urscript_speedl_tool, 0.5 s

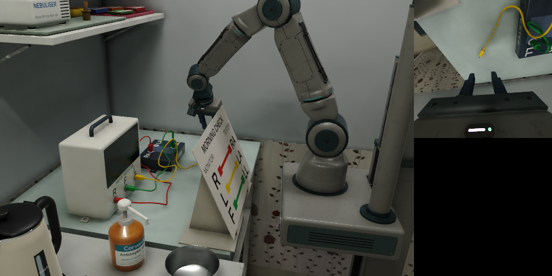R 22 495 1330, 20 90 38, -92 4 39, 38. Base. Camera 645, 1 38 93, 100 -2 0

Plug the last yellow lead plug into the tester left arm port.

speedl(in_tool([0.025, 0.004, 0.122, 0.29, -0.17, 0.60]), a=5)
rq_move(168)
set_base([0.000, 0.000, 0.000])
